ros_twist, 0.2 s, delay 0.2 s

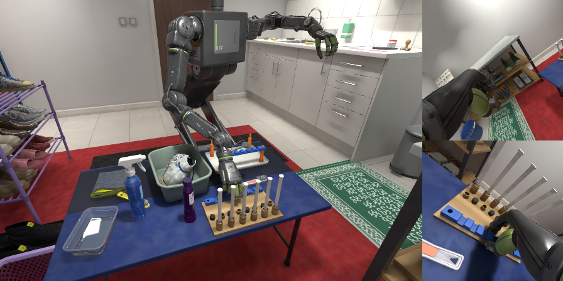R 507 -299 31, 7 -3 -100, 94 -35 8, 18, tips 15 29 124, 24 62 126, 6 63 125, -10 42 57, -22 41 53. L 394 412 499, 36 -14 -92, -85 35 -39, 30, tips 15 -24 124, 21 -69 126, 4 -70 125, -13 -71 121, -27 -72 110. Base. Camera 980 -777 631, -70 54 -47, 61 79 0

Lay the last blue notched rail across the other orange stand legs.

right_twist: {linear: {x: 0.002, y: -0.001, z: 0.104}, angular: {x: 0.00, y: 0.00, z: 0.00}}
right_gripper: {position: 0.004}
right_thumb: {thumb_x: 0.000, thumb_y: 0.000, thumb_z: 0.000}
right_index: {index_x: 0.000, index_y: 0.000, index_z: 0.000}
right_middle: {middle_x: 0.000, middle_y: 0.000, middle_z: 0.000}
right_ring: {ring_x: 0.000, ring_y: 0.000, ring_z: 0.000}
right_little: {little_x: 0.000, little_y: 0.000, little_z: 0.000}
left_twist: {linear: {x: 0.000, y: 0.000, z: 0.000}, angular: {x: 0.00, y: 0.00, z: 0.00}}
left_gripper: {position: 0.031}
left_thumb: {thumb_x: 0.000, thumb_y: 0.000, thumb_z: 0.000}
left_index: {index_x: 0.000, index_y: 0.000, index_z: 0.000}
left_middle: {middle_x: 0.000, middle_y: 0.000, middle_z: 0.000}
left_ring: {ring_x: 0.000, ring_y: 0.000, ring_z: 0.000}
left_little: {little_x: 0.000, little_y: 0.000, little_z: 0.000}
cmd_vel: {linear: {x: 0.000, y: 0.000}, angular: {z: 0.00}}
